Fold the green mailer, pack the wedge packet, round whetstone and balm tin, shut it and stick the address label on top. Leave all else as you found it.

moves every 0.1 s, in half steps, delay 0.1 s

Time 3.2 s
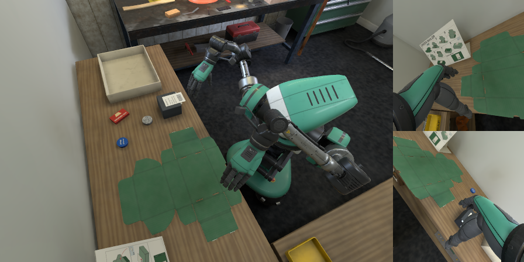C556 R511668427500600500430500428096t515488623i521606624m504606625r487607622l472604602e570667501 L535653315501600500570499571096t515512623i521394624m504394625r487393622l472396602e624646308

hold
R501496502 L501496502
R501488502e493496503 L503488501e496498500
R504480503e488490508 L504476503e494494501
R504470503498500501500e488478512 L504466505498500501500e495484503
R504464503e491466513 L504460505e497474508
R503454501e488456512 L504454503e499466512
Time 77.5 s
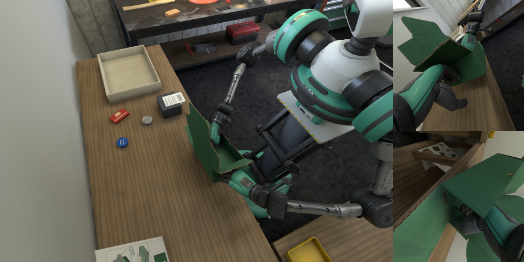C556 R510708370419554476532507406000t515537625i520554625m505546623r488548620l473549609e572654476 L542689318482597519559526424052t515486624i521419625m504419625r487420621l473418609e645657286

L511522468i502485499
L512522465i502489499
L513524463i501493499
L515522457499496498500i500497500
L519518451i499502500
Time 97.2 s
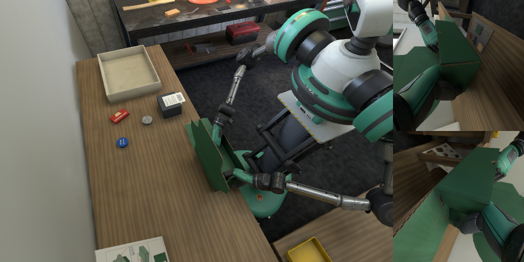C556 R511709368420556480531511406000t515539624i520552624m504549623r488546620l473549609e571655474 L538709320435569468546502411005t515454623i521436625m503434625r487432621l473432609e655656285

hold
Lm501505498
hold
Rt503523490i500491496m501490494r500499499 Lt502484493i499507498m500504499
R500504504499500498500t501508498i500497499m501496498r500499500 L497502499499504503500t500494498i500503500m500501500r500501500
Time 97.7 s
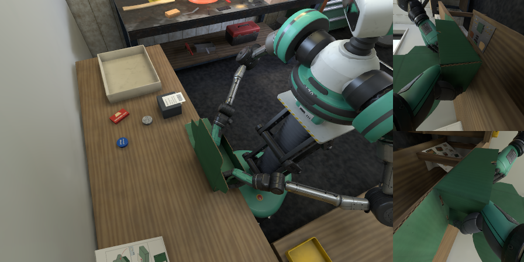C556 R511708368419555480531511406000t515539624i520552625m504549623r489546620l473549609e572655474 L537708320433567467546503411005t516454623i521435625m504433625r487432621l473432609e656656286

R501502511497500499500t500499500i500501500m499500500r500501500l500501500 L495498498501506502500t500501500i500499500m499499500r500499500l500499500
R500502513496500500500t500499500i500502500m498501500r500501500l500502500 L491496495501506502500i500499500m500499500r500498500l500498500
R498502514t500499500i500502500m499502500r500502500l500503500 L491494495498506501500t500501500i500498500m500498500r500497500l500497500
R499502512t500499499i500503500m500502499r500502500l500503500 L493492494498506501500t500502500i500498500m500497500r500497500l500497500
Rt500496499i500506500m500508500r500504499l499507500 L496492495500506500500t499508500i500494500m500494500r500494500l500494500
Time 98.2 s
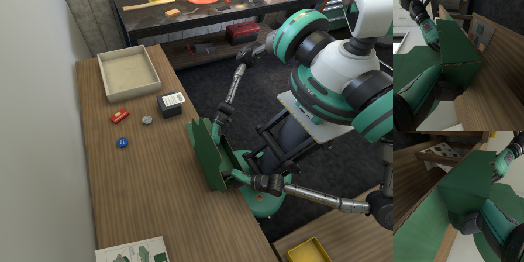C556 R511708370419555479531509405002t515536625i520554625m504550623r488548620l473551609e572654476 L535707319432567470543503410009t516456624i521433625m504431625r487430621l473430609e653654283

Rt500489499i500512500m500514501r499518502l498515501 L496494495t499520501i500487500m500489500r500489500l500491500
Rt500482499i501516501m500515502r500521501l499521501 L498498501501502497500t499525500i499481499m500485500r500485501l500486501
Rt500476499i501519501m500516502r500522501l501518501 L504500509503500483500t500526500i500481500m500483500r500483501l500484500
R498496501499500498500t500478498m500516501r500512500l500515500 L509500518506498471500t500523500i500483500m500482500r500482500l500484497
R499472503500500491500t500489500i501508500m500512501r500511500l501510499 L508498523509498463500t500521500i500484500m500482500r500485499l500486495
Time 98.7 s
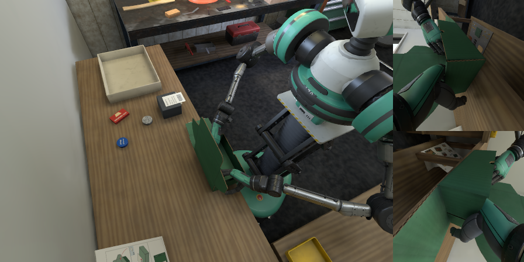C556 R511708370420556479531509405042t515515624i520574625m504570625r488571621l472573610e572654477 L535707319436572472541501409057t515484624i521411625m504413625r487411622l473411609e651652280

R502444504501500484500t500501501l500507499 L511502523510498460500t500519500i500486499m500484500r500486499l499488495
R504428505503500479500t500507502 L510500522509496458500i500492499m500491500r500490500
R505428506505500478500 L511502523509496458500i500498500m500497500r500495500l499497499
R508432512503506474500 L511500523508498461500i500503501m500502500r500501500l500501500
R510440517501512473500 L511502523508498461500i500504501m500504500r500504500l500502501
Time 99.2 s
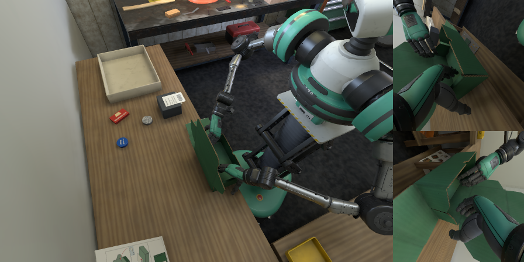C556 R512695372429568480532507406051t515513625i521579625m504579625r488580621l472582609e564644481 L539708326465591477542493410095t515506624i521396625m504395625r487394621l472398604e641652281

R516460524494522474500 L511502523508496461500i500504501m500505500r500504500
R516482528490528478500 L510504522508496461500i500502500r500504500l500502501
R517496532488532479500 L508512512505498473500l500501500
R515498533489532481500 L505520502503500488500
R516498530489532481500 L506526493500500496500l500499500
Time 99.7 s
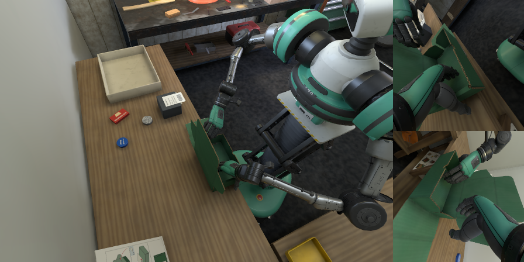C556 R516688378441580489512495401050t515514625i521579625m504579625r488580621l472582609e565639486 L542710330492598481541486410091t515506624i521401626m504400625r487400621l472401605e630654284

R516496530489532481500 L506528488496500497500
R515498531490534478500 L508538485491500495500t500499500
R513498532490532478500 L507546483488498494500
R513500532490532478500 L507546481i501504501
R510500531489532481500e534494519 L508546480m501501500
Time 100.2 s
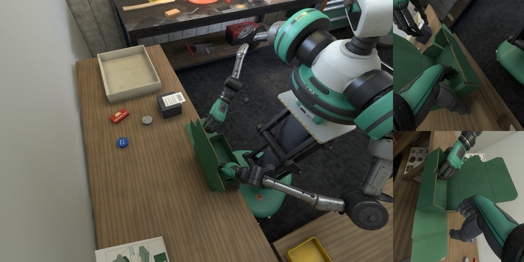C556 R521687387454589495483485403050t515514625i521579625m504579625r488580621l472582609e572637491 L543711329492598483541488409092t515505624i520397624m503399625r487400621l472400605e631654284

R509500529489534481500e537498518 L507544481i501507502
R507502530487534482500e541498516 L508542480i501509502m501504501
R507508530485532487500e552504515 L508540480i501511503
R506514531482532495500 L508538480i501513503m501507502
R502520528479532503500 L510538480i501515503
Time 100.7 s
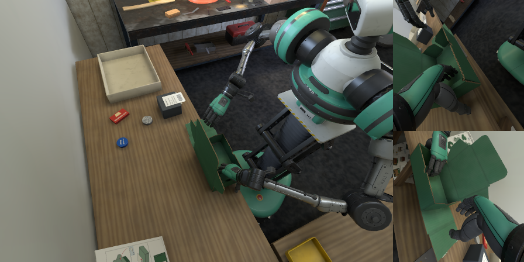C556 R525688395466594495454478414050t515514625i521579625m504579625r488580621l472582609e582636496 L543711328491598485541490409096t515505624i521393623m504396624r487400621l472400605e632653283

R499524527477530508500 L511538477i501516504m500509503
R499528527477530511500 L512536474i501518504m500510503
R500526524477530513500 L512536474i501520504m500512503
R500526524477530513500 L512536474i501521504m500514503
R500526522477530513500 L512536474i501521504m500516503
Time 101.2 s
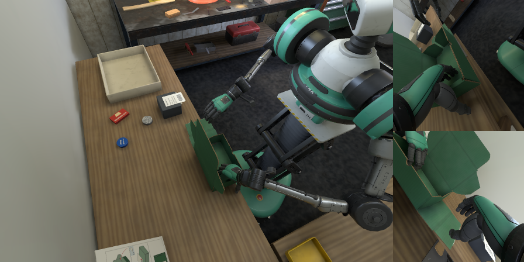C556 R525694403456589487436458435050t515514625i521579625m504579625r488580621l472582609e610645492 L544711327491598485541490409095t515505624i521395624m504396624r487400621l472400605e633653283

R498528523477530513500 Li501521504m501512502
R498528523477530513500 L509538482i501521503
R499528525477530511500 L510538484484500490500i501521503m501504501
R499526525477530511500 Li501522503m501502501
R498526523477530511500 Lm501501500
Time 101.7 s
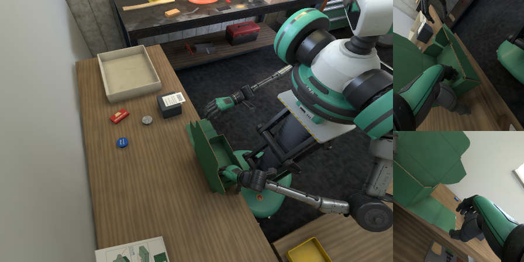C556 R525700410443580483428441463050t515514625i521579625m504579625r488580621l472582609e639653468 L544711326491598484541489410088t515505624i520398625m503406626r487400621l472400605e633653282

R497526521479528512500 Li502523503m502500500
R497518512486518509500 Lm502499500
Li502524503m502498500
R497500499500502500500 Li502525503m501497500
R496500497 Lm501496500
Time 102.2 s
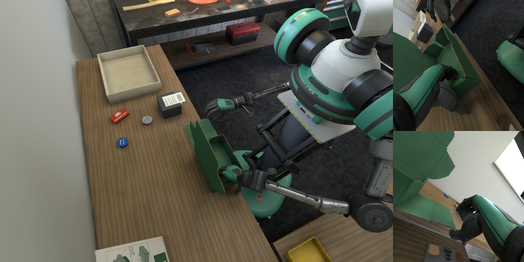C556 R525704414434574483429432482050t515514625i521579625m504579625r488580621l472582609e649655444 L544711326491598484541489410089t515505624i521397625m505406626r487400621l472400605e633652282

Li501526503m501495500
R490512489 Li502527503m500494500
R477536480501504497500e476524478 Lm500493499
R465544472e467532467 Li502528503
R456528472501504497500e461532474 Li502529503m500493499
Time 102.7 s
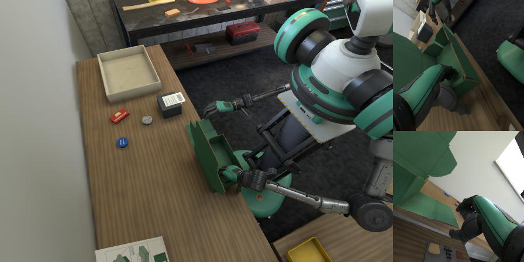C556 R523709412435574484428433483050t515514625i521579625m504579625r488580621l472582609e647657442 L544711326491598484542489410091t515505624i521398625m505402625r487400621l472400605e633653282

R459494480e472520493 Li502529503m500498500
R471462485 Li502530503m499501500
R484436490498498496500 Li502530503m499503501
R494422487495496494500e502492555 Li502531502
R503418479492494493500e498490565
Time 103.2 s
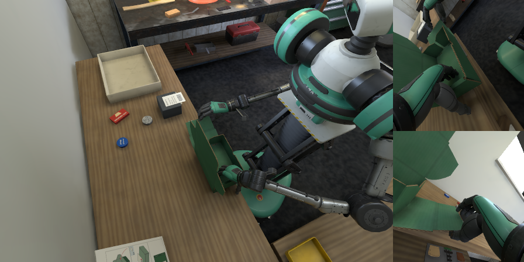C556 R516704409436575485427434484052t515513625i521579625m504579625r488580621l472582609e642661441 L544711326491598485542490410092t515505624i521399625m504399625r487400621l472400605e633653282

R508420470490494494500t500503500 Li502531502m500501500
R512424461488496493500t500503499 Li502531502
R514430451487498491500 Li502531502
R518440440490500487500t500503499e496504497
R520452435492504484500e489510490
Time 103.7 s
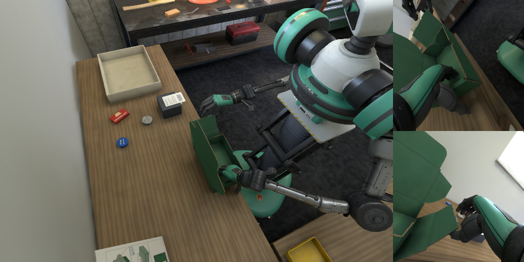C556 R519685401441577475423437487050t515514624i521579625m504579625r488580621l472582609e641659452 L544711326491598485542490410090t515505624i521399625m504401625r487400621l472400605e633653282

R515466438496504478500t501502500e470522492 Li502532502
R507482446498504468500e444532502
R503494454499500461500t502500501e421540511
R501500464501498460500e409538512 Li502533501
R497506475503494459500e404534512 L511540481
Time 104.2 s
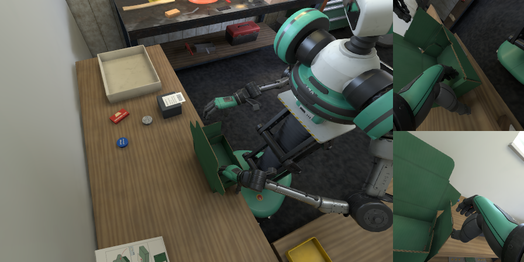C556 R523678387462588473410458492049t515515624i521579625m504579625r488580621l472582609e632665451 L544711326491598485542490410090t515505624i521400625m504401625r487400621l472400605e633653282

R492510484503492459500e399526517
R489512492503490461500t501499500e405518510
R488512494504488463500e417514497 Li502532501
R489510492505482469500t501498500
R494508487507472481500
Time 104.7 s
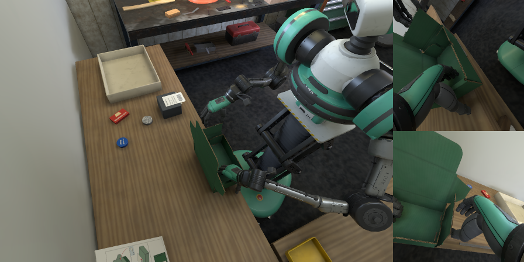C556 R523680384491596472402487485048t515516624i521579625m504579625r488580621l472582609e609671454 L544711327491598485542490410089t515505624i521401625m504401625r487400621l472400605e633653282

R499506485507464492500t501498500
R502506486509460496500
R500508487509460496500t500499500
R499508485509460496500
R499508483507462501500t499500500
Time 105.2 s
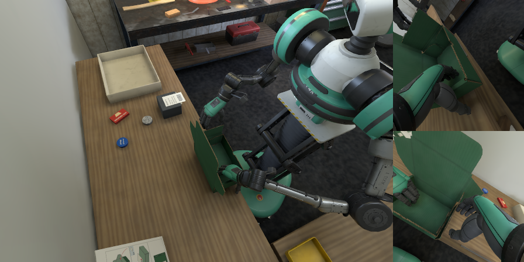C556 R524682382509598480411499454050t516514624i521579625m504579625r488580621l472582609e596670457 L544711327491598485542490410090t515505624i521401626m504401625r487400621l472400605e633653282

R498508481502462508500
R498508481499462512500
R498508481497462512500i500501500 Li502531501
R499510479497462512500
R499512479494462512500
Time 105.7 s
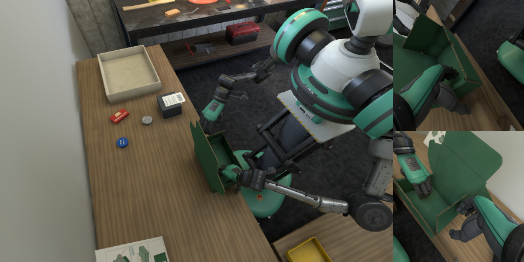C556 R524684379507598484432493427050t515514624i520578625m504579625r488580621l472582609e589668461 L544711327491598485542490410089t515505624i521401626m504401625r487400621l472400605e633653282

R500514478494462512500
R499514480494464512500
R499516480494462512500i501503500
R499516480494462510500
R499518480495462509500
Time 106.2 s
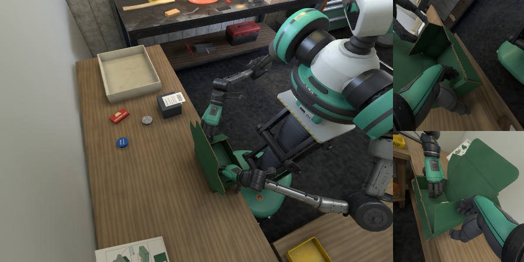C556 R524687374502598481460483410050t515514624i520578625m504579625r488580621l472582609e585665465 L544711327491598485542490410090t515505624i521401626m504401625r487400621l472400605e633653282

R499520483498462510500i501503501
R497520484500460509500
R499522483502460508500i501502501
R498522486502460508500
R496524491500462509500
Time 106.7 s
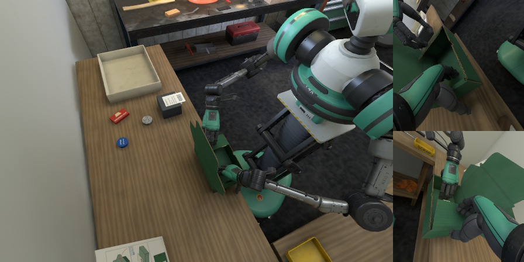C556 R524691371501598480493480402051t515514624i521581626m504579625r488580621l472582609e577663465 L544711327491598485542490410090t515505624i521401626m504401625r487400621l472400605e633653282

R495526494498462510500i501500500 Li502530501
R493526494498462510500
R494530496504466514500i500498499
R495532498514474520500
R495538504522484527500
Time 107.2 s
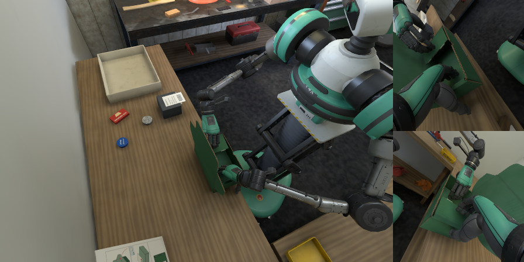C556 R523697370497598480526481405051t515514624i522580626m504579625r488580621l472582609e571661462 L544711327491598485542490410090t515505624i521401625m504401625r487400621l472400605e633653282

R494540512522492532500m501500500
R495534513517498527500m501500500
Ri499499500
R496506500
Ri500498501
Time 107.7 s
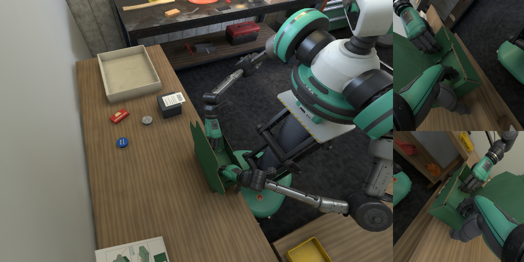C556 R522704373479598492533499405051t515514624i521581625m505580625r488580621l472582609e570660464 L544711327491598485542490410090t515505624i521400625m504401625r487400621l472400605e633653282

Li501531501
R495504498t500503500i500499500r500497500l500497500
R489510496501500497500t500505500i500500499m499500500r500495500l500495500
R484516494498500496500t500505500l500495500
R481518493497500495500t500505500r500495500l500495500
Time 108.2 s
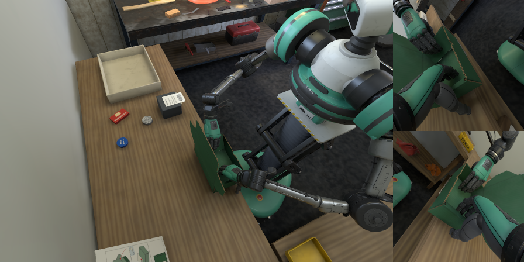C556 R521705373480598492533499406049t515517624i521581625m504580625r488576621l472578609e570660464 L544711327491598485542490410090t515505624i521400625m504401625r487400621l472400605e633653282

R480520494497500495500t500504500i500500501r500495500l500495500
R479520492497500495500t500504500r499500500l500495500 Li502532501
R479520492497502495500t500504500l500495500
R480518494497502495500t500504500l500495500
R481516493497500495500t500504500l500495500
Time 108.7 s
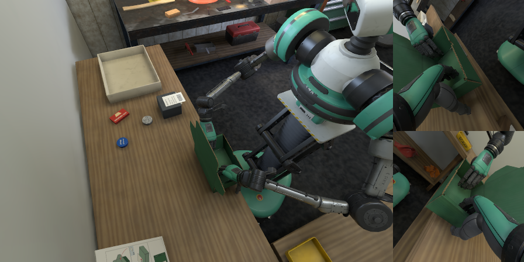C556 R518709372484598489533495406044t515522624i521582626m504580625r487576622l472572609e569661460 L544711327491598485542490410090t515505624i521400625m504401625r487400621l472400605e633653282

R488512494498500496500t500504500r501500500l500499500
R494508496t500504500l500501500
Rt500504500l500501500
Rt500504500
Rt500504500
